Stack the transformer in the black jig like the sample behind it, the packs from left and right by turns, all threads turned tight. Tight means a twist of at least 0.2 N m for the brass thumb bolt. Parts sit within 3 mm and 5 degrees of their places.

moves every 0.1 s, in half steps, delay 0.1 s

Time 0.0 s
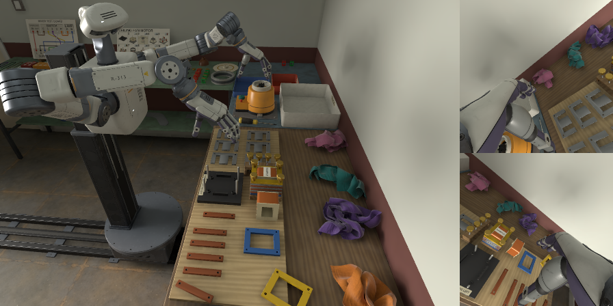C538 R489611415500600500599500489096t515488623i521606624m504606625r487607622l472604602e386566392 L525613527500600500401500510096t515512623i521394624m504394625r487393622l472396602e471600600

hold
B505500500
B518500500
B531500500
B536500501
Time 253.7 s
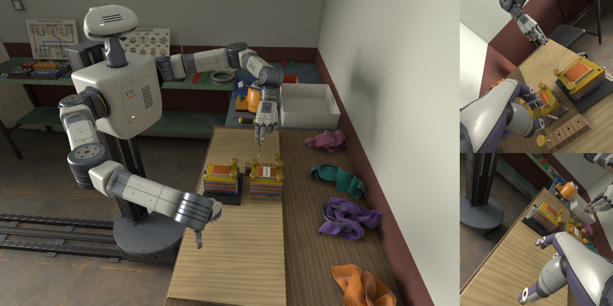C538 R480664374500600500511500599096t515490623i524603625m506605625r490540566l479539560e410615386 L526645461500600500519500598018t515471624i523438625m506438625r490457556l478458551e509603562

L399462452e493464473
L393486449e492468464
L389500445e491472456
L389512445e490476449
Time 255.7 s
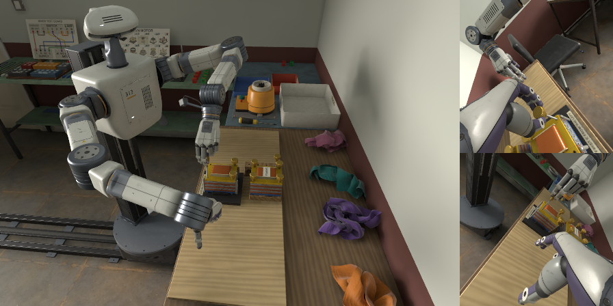C538 R480664374500600500511500599096t515490623i524603625m506605625r490540566l479539560e410615386 L478651437502600498519502598018t515471624i523438626m506438625r490457556l478458551e505591540

L500512500e499498497
L500512500
L500510500
L500512500
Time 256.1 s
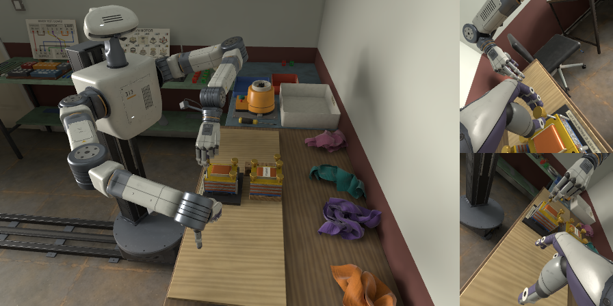C538 R480664374500600500511500599096t515490623i524603625m506605625r490540566l479539560e410615386 L478654437502600497519502598018t514471624i524439625m506438625r490457556l478458551e505592540

L500512500
L500512500
L500512500
L500512500
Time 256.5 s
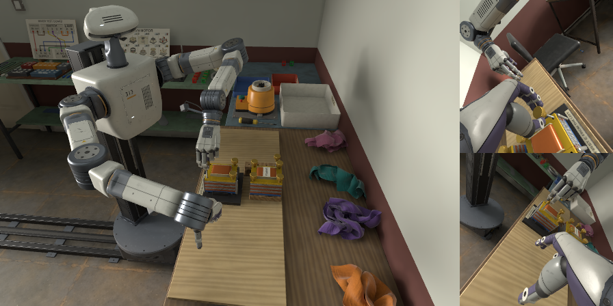C538 R480664374500600500511500599096t515490623i524603625m506605625r490540566l479539560e410615386 L478656437502600497519502598018t514471624i524439625m506438625r490457556l478458551e505593540

L500512500
L500512500
L500512500
L500512500
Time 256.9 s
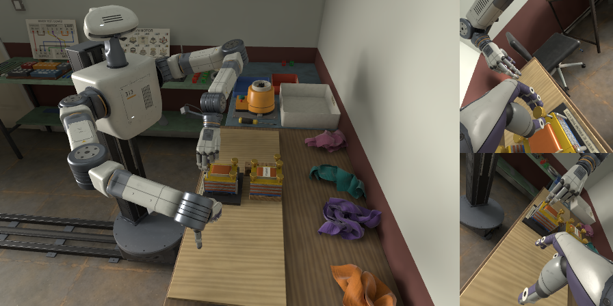C538 R480664374500600500511500599096t515490623i524603625m506605625r490540566l479539560e410615386 L478659437502600498519502598018t514471624i524439625m506438625r490457556l478458551e506595539

L500510500
L498510499
L498512499
L500512500
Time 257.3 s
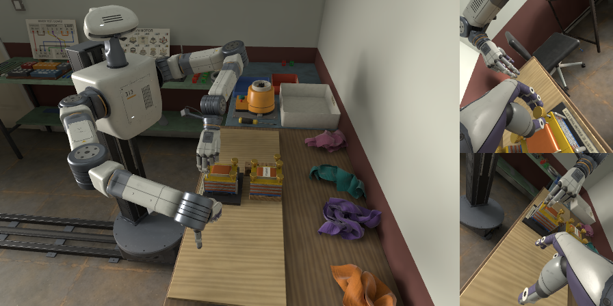C538 R480664374500600500511500599096t515490623i524603625m506605625r490540566l479539560e410615386 L478661437502600497519502598018t514471624i524439625m506438625r490457556l478458551e506596539

L502512501
L500512500
L499512502
L499512502
